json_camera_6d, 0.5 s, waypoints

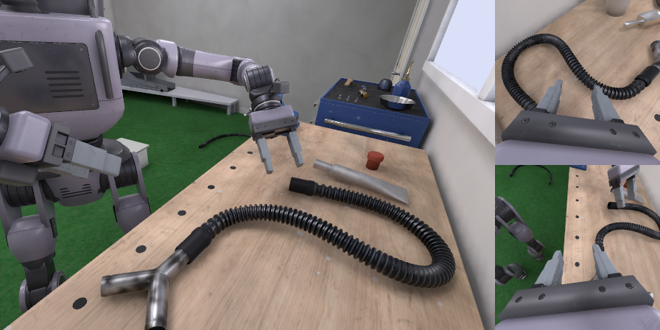R -226 3 385, 39 28 88, 92 -8 -39, 56. L 78 -2 554, 24 94 -25, -97 22 -12, 56. Camera 389, 8 -87 -49
{"right": {"position": [-0.226, 0.003, 0.385], "rotation": [0.040, -0.958, 0.285, 0.920, -0.076, -0.385], "gripper": 0.056}, "left": {"position": [0.078, -0.002, 0.554], "rotation": [0.052, -0.275, -0.960, -0.969, 0.219, -0.116], "gripper": 0.056}}

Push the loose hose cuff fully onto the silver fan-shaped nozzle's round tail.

{"right": {"position": [-0.217, -0.001, 0.392], "rotation": [-0.165, -0.934, 0.317, 0.895, -0.277, -0.349], "gripper": 0.056}, "left": {"position": [0.188, -0.027, 0.653], "rotation": [0.458, -0.288, -0.841, -0.674, 0.505, -0.539], "gripper": 0.056}}
